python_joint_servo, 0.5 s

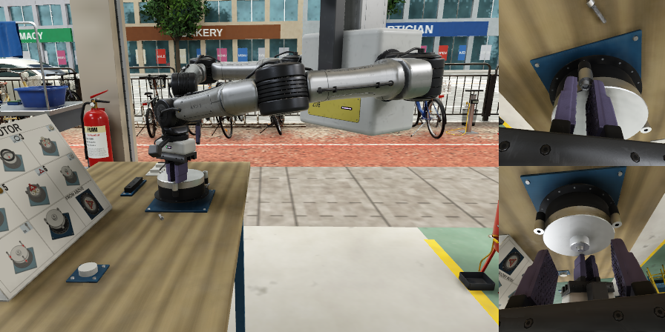R joints 92 66 -98 125 89 -62 -3, 449 -242 164, 18 34 -92, -88 47 0, 60. L joints 89 -3 -102 71 92 -77 -77, 531 -119 96, 1 -1 -100, 48 -88 1, 14. Torso joints 334. Base. Camera 886 800 399, -52 -81 -27, -84 54 -1
right.servo_j([1.605, 1.145, -1.703, 2.178, 1.547, -1.081, -0.053])
right.gripper.move(0.060)
left.servo_j([1.546, -0.055, -1.788, 1.245, 1.611, -1.347, -1.342])
left.gripper.move(0.014)
torso.move(0.334)
base.move(0.000, 0.000, 0.000)

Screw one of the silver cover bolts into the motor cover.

right.servo_j([1.601, 1.144, -1.705, 2.170, 1.543, -1.077, -0.060])
left.servo_j([1.531, -0.110, -1.788, 1.104, 1.630, -1.361, -1.431])
left.gripper.move(0.012)
torso.move(0.337)
base.move(-0.001, 0.001, 0.001)
